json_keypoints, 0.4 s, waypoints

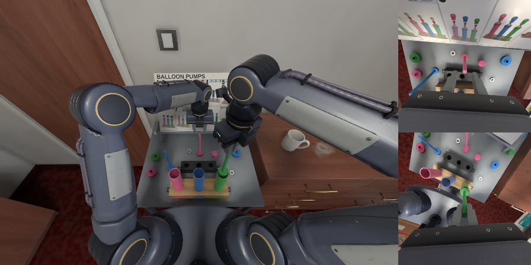R 274 -95 386, 0 0 -100, 50 -87 0, 11. L 483 -5 218, 0 0 -100, 0 -100 0, 36. Base. Camera 48 -1 744, 63 0 -78, 0 -100 0
{"right": {"points": [274.3, -95.4, 506.3, 266.4, -81.7, 386.4, 281.8, -108.3, 386.2]}, "left": {"points": [482.7, -5.1, 338.4, 482.8, -32.9, 218.4, 482.9, 22.9, 218.4]}, "base": [0.0, 0.0, 0.000]}

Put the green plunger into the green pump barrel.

{"right": {"points": [273.2, -96.3, 473.7, 268.1, -87.3, 353.7, 278.1, -104.6, 353.7]}, "left": {"points": [482.3, -4.4, 296.4, 482.5, -32.1, 176.4, 482.5, 23.6, 176.4]}, "base": [0.2, 0.0, 0.000]}
